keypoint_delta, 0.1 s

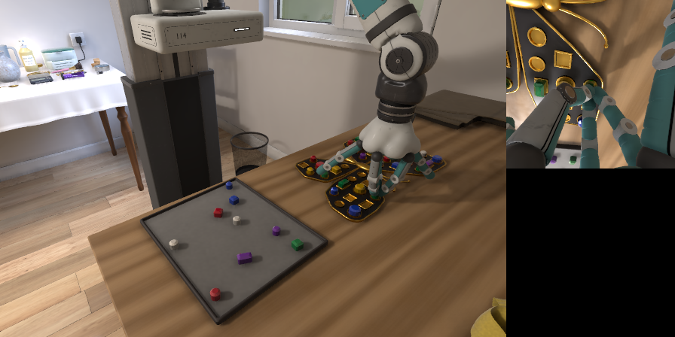R 245 351 502, 0 100 0, -10 0 -99, 0, tips 0 -4 145, 110 -36 132, 6 5 149, -6 5 149, -111 -36 131. Camera 385, -1 52 86, 100 2 0

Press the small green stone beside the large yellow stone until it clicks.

R499511502500499499500499499t500506498i492503506m493494496r507495495l506502505
